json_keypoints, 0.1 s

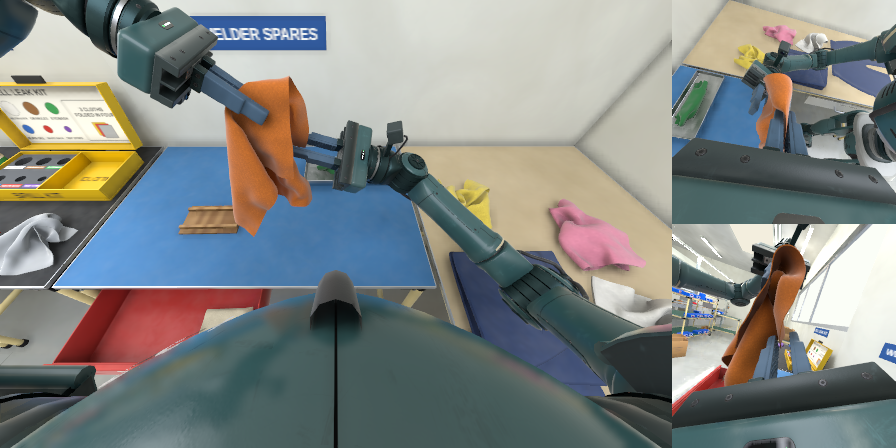R 442 62 1126, -3 95 32, 86 -14 50, 17. L 401 101 1200, 0 -79 -62, -100 0 -1, 4. Base. Head 0 52. Camera 105 0 1336, 62 0 -78, 0 -100 0
{"right": {"points": [445.9, -51.6, 1087.6, 426.1, 64.6, 1116.5, 457.7, 59.6, 1134.9]}, "left": {"points": [401.0, 195.4, 1273.9, 389.4, 100.8, 1200.0, 413.6, 100.8, 1200.1]}, "base": [0.0, 0.0, 0.000], "head": [0.000, 0.899]}

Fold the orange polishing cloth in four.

{"right": {"points": [446.0, -51.7, 1087.5, 428.3, 64.3, 1117.6, 455.6, 59.9, 1133.4]}, "left": {"points": [401.0, 195.5, 1274.0, 388.6, 100.9, 1200.1, 414.4, 100.9, 1200.2]}}
